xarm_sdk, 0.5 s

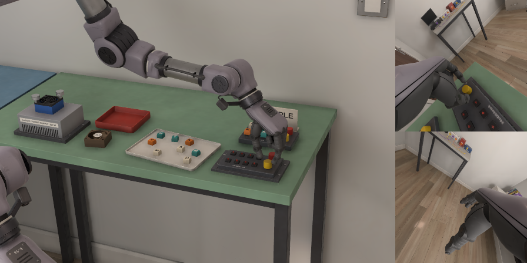R 592 -425 190, 0 0 -100, 100 0 0, 96, tips 15 -12 123, 26 105 124, 5 106 125, -16 106 122, -40 102 103. L 532 399 52, 0 0 -100, -100 6 0, 17, tips 15 -24 124, 22 -68 126, 5 -43 74, -11 -40 65, -27 -38 59. Base. Camera 1190 -923 860, -49 75 -45, 84 54 -3
right.set_servo_cartesian([592.4, -424.6, 189.9, 180.0, 0.0, 90.0])
right.set_gripper_position(850)
right.move_thumb(15.0, -12.0, 123.1)
right.move_index(25.9, 105.4, 124.4)
right.move_middle(5.0, 106.3, 125.3)
right.move_ring(-16.1, 106.2, 121.7)
right.move_little(-39.7, 102.0, 103.2)
left.set_servo_cartesian([532.0, 398.6, 52.3, -179.7, -0.1, -93.2])
left.set_gripper_position(148)
left.move_thumb(15.0, -24.2, 124.3)
left.move_index(22.4, -68.5, 125.6)
left.move_middle(5.0, -43.4, 73.5)
left.move_ring(-11.3, -40.3, 65.5)
left.move_little(-27.1, -37.7, 59.1)
base.move(0.0, 0.0, 0.0)

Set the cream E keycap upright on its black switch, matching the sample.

right.set_servo_cartesian([592.2, -424.7, 189.8, 180.0, 0.0, 90.0])
left.set_servo_cartesian([449.6, 384.2, 62.2, -179.8, 0.0, -86.7])
left.set_gripper_position(128)
left.move_thumb(15.0, -25.6, 124.3)
left.move_index(22.4, -67.4, 125.6)
left.move_middle(5.0, -43.8, 73.1)
left.move_ring(-11.5, -40.2, 65.2)
left.move_little(-27.4, -38.0, 58.8)
base.move(-0.1, 0.0, 0.0)
